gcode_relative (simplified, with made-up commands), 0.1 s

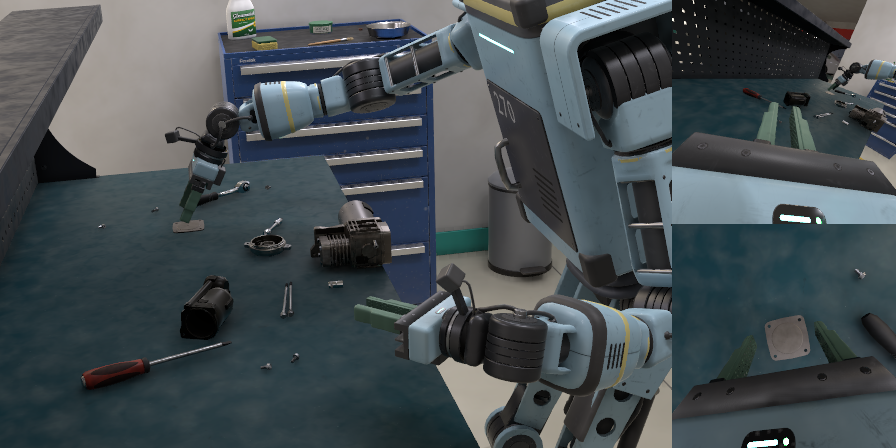R 647 -521 41, 46 -1 -89, 1 -100 2, 81. L 402 309 155, 71 -70 1, -70 -71 0, 18. Base. Camera 593 1445 697, -13 -93 -34, -99 15 -5

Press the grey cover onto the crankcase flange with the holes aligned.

T1 G91 G1 X-0.7 Y0.3 Z-2.3
